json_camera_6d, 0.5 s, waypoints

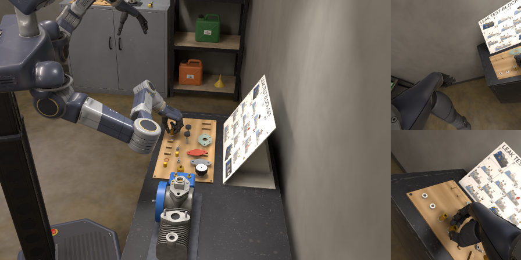R -100 1 1566, -4 84 54, 96 -11 25, 10, tips 15 33 125, 24 58 126, 7 58 126, -10 40 66, -22 39 60. L -281 -437 1619, -4 84 54, -95 14 -29, 96, tips 15 12 123, 21 -106 124, 4 -106 125, -13 -107 122, -28 -104 102. Base. Camera 887, 4 -84 -55
{"right": {"position": [-0.100, 0.001, 1.566], "rotation": [-0.266, -0.535, 0.802, 0.963, -0.111, 0.245], "gripper": 0.010, "thumb": [0.015, 0.033, 0.125], "index": [0.024, 0.058, 0.126], "middle": [0.007, 0.058, 0.126], "ring": [-0.010, 0.040, 0.066], "little": [-0.022, 0.039, 0.060]}, "left": {"position": [-0.281, -0.437, 1.619], "rotation": [0.321, 0.528, -0.786, -0.946, 0.140, -0.292], "gripper": 0.096, "thumb": [0.015, 0.012, 0.123], "index": [0.021, -0.106, 0.124], "middle": [0.004, -0.106, 0.125], "ring": [-0.013, -0.107, 0.122], "little": [-0.028, -0.104, 0.102]}, "base": [0.000, 0.000, 0.000]}

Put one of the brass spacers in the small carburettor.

{"right": {"position": [-0.100, 0.001, 1.566], "rotation": [-0.266, -0.535, 0.802, 0.963, -0.111, 0.245], "gripper": 0.000, "thumb": [0.016, 0.040, 0.123], "index": [0.023, 0.053, 0.125], "middle": [0.006, 0.051, 0.125], "ring": [-0.010, 0.040, 0.064], "little": [-0.021, 0.039, 0.059]}, "left": {"position": [-0.281, -0.437, 1.618], "rotation": [0.321, 0.529, -0.786, -0.946, 0.141, -0.292], "gripper": 0.096, "thumb": [0.015, 0.012, 0.123], "index": [0.021, -0.106, 0.124], "middle": [0.004, -0.106, 0.125], "ring": [-0.013, -0.107, 0.122], "little": [-0.028, -0.104, 0.102]}, "base": [0.000, 0.000, 0.000]}
